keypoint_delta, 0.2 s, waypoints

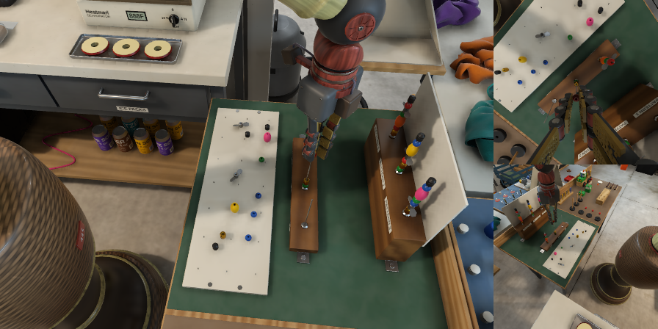R 121 516 394, 0 100 0, 72 0 69, 11. Camera 665, 0 82 57, 100 1 0

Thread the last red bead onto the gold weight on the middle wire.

R501510500503500504496500498
